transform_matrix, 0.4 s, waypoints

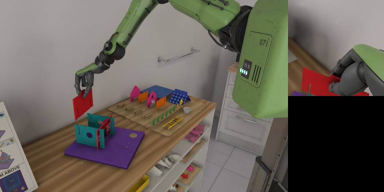R 566 -394 1103, 15 24 -96, 91 -40 4, 0, tips 16 39 124, 24 53 125, 6 54 124, -10 43 56. Base. Camera 421 415 1439, -12 -91 -39, -99 12 3
matrix: 0.376 0.914 0.154 0.566 0.882 -0.404 0.243 -0.394 0.284 0.044 -0.958 1.103; gripper: 0.000; thumb: 0.016 0.039 0.124; index: 0.024 0.053 0.125; middle: 0.006 0.054 0.124; ring: -0.010 0.043 0.056
base: 0.000 0.000 0.000

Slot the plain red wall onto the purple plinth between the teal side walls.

matrix: 0.380 0.912 0.155 0.563 0.881 -0.407 0.239 -0.394 0.281 0.046 -0.959 1.086; thumb: 0.017 0.049 0.121; index: 0.023 0.048 0.123; middle: 0.006 0.050 0.123
base: 0.000 0.000 -0.001
